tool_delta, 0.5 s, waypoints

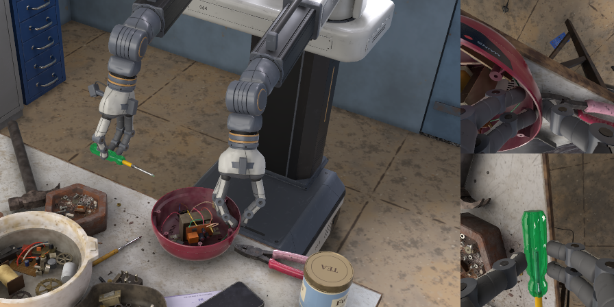R -208 894 1189, -16 95 -25, 51 30 81, 16, tips 0 -17 145, 12 16 146, -12 16 146. L 72 919 1017, -1 90 -43, 100 1 -1, 6, tips 0 10 145, 12 -19 147, -12 -8 146. Camera 1753, 4 60 80, 100 -6 0

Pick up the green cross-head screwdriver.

R500500500500500500485t500522490i500483493m500483493 L544504478486501472494t500481490i500521491m500510496
